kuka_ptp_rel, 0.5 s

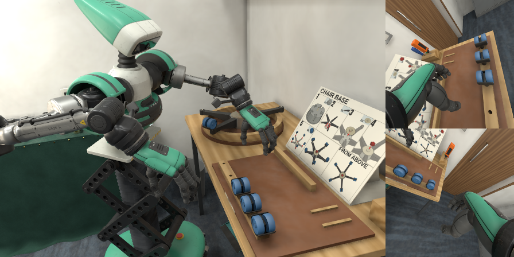R joints 87 111 -67 121 103 -63 -4, 386 -427 264, -1 0 -100, 97 26 -1, 49, tips 15 15 124, 21 79 125, 4 79 125, -13 80 122, -28 81 109. L joints 75 23 -66 103 47 -84 40, 512 -35 176, -1 6 -100, -87 49 4, 77, tips 15 -1 124, 21 -92 126, 4 -93 125, -13 -93 122, -27 -91 109. Torso joints 238. Base. Camera 623 -867 637, -34 85 -41, 94 33 -9

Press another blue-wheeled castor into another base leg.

R: GRIP(49.5)
L: PTP_REL {A1 2.79, A2 -17.26, A3 -1.20, A4 -20.06, A5 7.49, A6 8.53, A7 -20.79}
L: GRIP(76.9)
